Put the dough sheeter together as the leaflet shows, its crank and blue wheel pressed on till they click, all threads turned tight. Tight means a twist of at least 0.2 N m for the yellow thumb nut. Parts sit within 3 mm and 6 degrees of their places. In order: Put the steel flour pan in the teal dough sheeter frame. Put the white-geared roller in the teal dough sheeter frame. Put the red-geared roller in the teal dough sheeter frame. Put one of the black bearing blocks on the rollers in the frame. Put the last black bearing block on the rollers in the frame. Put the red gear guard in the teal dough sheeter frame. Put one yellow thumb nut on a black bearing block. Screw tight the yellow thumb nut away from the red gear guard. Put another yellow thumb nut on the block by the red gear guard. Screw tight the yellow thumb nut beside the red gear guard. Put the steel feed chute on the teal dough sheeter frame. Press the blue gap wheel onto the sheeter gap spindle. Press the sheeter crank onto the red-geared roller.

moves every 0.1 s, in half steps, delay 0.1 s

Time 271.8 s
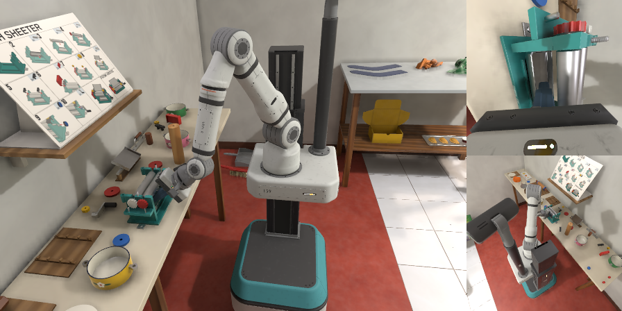C530 R420670472422561513439421510000e496549489

R504504498
R507504498
R508502499
R507500501
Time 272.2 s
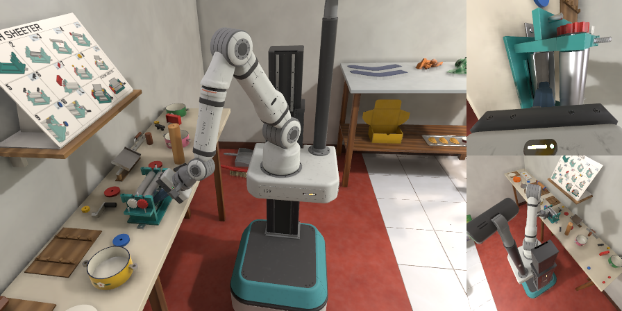C530 R421671472422561513439421510000e496550488

R506498499
R504500498
R503500500
hold
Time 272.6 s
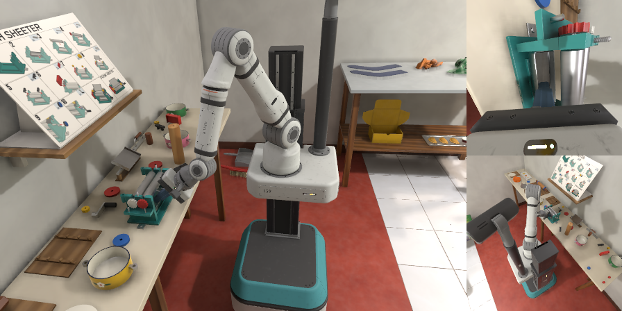C530 R422671472422561513439421510000e497549488

hold
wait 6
R501498498
R508492499
R517484498
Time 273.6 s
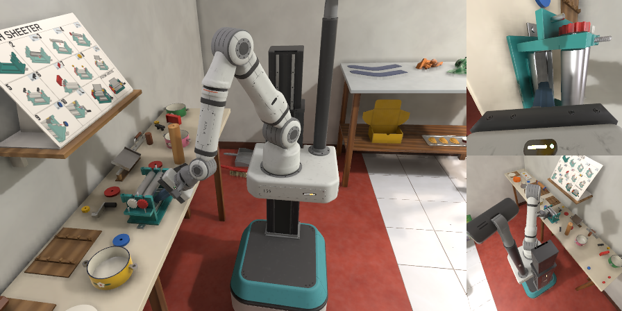C530 R422671472422561513439421510000e497549488

R529472495
R536464493
R532468495
R522478498
